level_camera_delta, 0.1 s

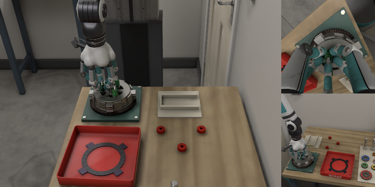R -155 625 907, 0 100 1, 100 0 -5, 23, tips 0 -20 146, 19 -6 146, 12 16 146, -11 15 146, -17 -6 145. Base. Camera 1562, -3 59 80, 100 5 0

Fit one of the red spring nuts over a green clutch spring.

R500499500500500500502t500498501i502499501m501502501r499502501l498499501
